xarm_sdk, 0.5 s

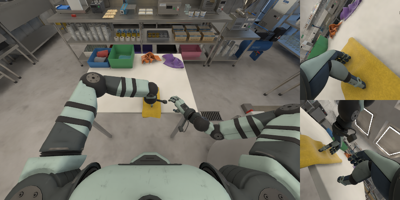R 445 -141 873, 52 30 -80, 70 40 60, 55, tips 13 5 105, 18 73 106, 3 73 105, -11 74 103. L 521 -11 816, 2 0 -100, -100 -5 -2, 78, tips 13 7 104, 18 -83 105, 4 -83 105, -10 -83 102. Base. Head 0 56. Camera 123 -2 1411, 56 0 -83, 0 -100 0
right.set_servo_cartesian([445.1, -141.4, 873.4, 143.3, 0.1, 119.8])
right.set_gripper_position(585)
right.move_thumb(12.7, 5.3, 104.5)
right.move_index(17.9, 73.4, 105.6)
right.move_middle(3.4, 73.3, 105.4)
right.move_ring(-10.9, 74.1, 102.5)
left.set_servo_cartesian([521.3, -10.5, 816.2, -179.0, 0.2, -87.1])
left.set_gripper_position(818)
left.move_thumb(13.1, 7.4, 104.2)
left.move_index(17.5, -83.0, 105.2)
left.move_middle(3.6, -82.5, 104.8)
left.move_ring(-10.1, -83.5, 101.7)
base.move(0.0, 0.0, 0.0)
head.move(0.0, 56.0)

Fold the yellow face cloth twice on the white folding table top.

right.set_servo_cartesian([445.8, -141.3, 873.0, 143.4, 0.0, 119.9])
right.set_gripper_position(588)
right.move_thumb(12.8, 5.2, 104.5)
right.move_index(17.9, 73.6, 105.6)
right.move_middle(3.4, 73.4, 105.4)
right.move_ring(-10.9, 74.3, 102.5)
left.set_servo_cartesian([529.5, -9.2, 811.3, -179.2, 0.3, -87.7])
left.set_gripper_position(640)
left.move_thumb(12.1, 0.7, 104.5)
left.move_index(17.6, -83.2, 105.2)
left.move_middle(3.6, -83.5, 105.8)
left.move_ring(-10.1, -83.7, 101.7)
base.move(0.1, 0.0, 0.0)
